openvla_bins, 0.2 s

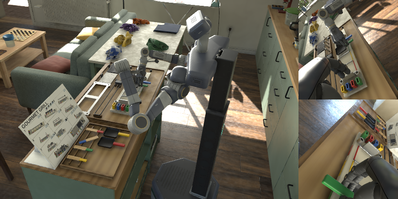R -60 -115 2029, -6 81 58, -26 55 -79, 12, tips 15 34 124, 23 60 125, 6 61 126, -10 43 56, -22 42 50. L -107 -58 1559, -3 82 57, -17 56 -81, 83, tips 15 3 124, 24 -96 125, 7 -96 125, -10 -40 66, -21 -39 59. Base. Camera 1154, 3 -82 -58

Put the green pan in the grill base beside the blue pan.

128 133 132 129 127 128 0 128 128 128 128 128 128 128 128 128 128 128 128 128 128 128 128 128 128 128 128 128 221 128 128 128 128 128 128 128 128 128 128 128 128 128 128 128 128 128 128
